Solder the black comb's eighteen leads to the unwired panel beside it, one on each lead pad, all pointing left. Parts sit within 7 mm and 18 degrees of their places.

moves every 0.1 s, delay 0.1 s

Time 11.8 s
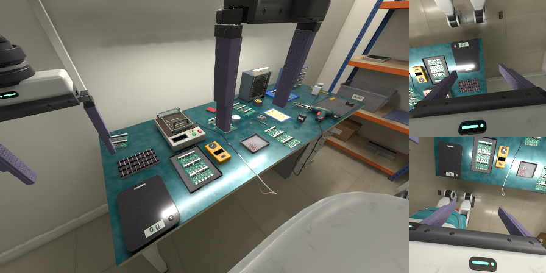C539 R523533309500600500584500555128e594491308 L434560303500600500417500444128e399504237 E467539

L511506500499496501500
L513508500499495501500
L516509500499494501500
L519511499500493501500e506504510
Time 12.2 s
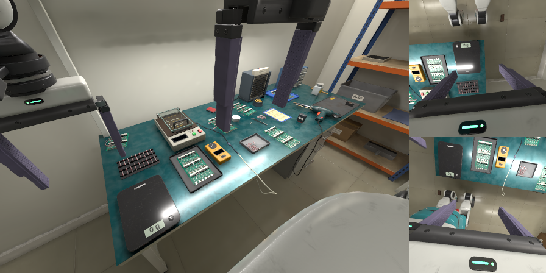C539 R523533309500600500584500555128e594491308 L439563303498600499421497438128e402504240 E467539

L521513499500492502500e507505510
L523514499500491502500e509504512
L525516500501490502500e510504512
L527520503504490502500e511505513
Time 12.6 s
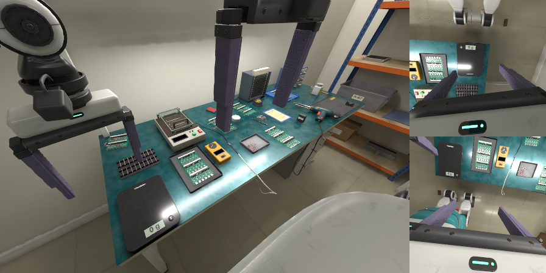C539 R523533309500600500584500555128e594491308 L449569303495600498430495428128e405506245 E467539

L528525514509494501500e509509513
L521523530516501499500e502512508
L509514543522509499500e494513501
L499503550525515500500
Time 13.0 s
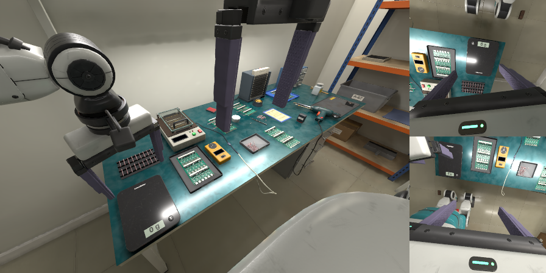C539 R523533309500600500584500555128e594491308 L459579312494599516434508426128e409509250 E467539

L494494552526519502500
L492487552527522505500
L492480550528524507500
L494475545529525510500
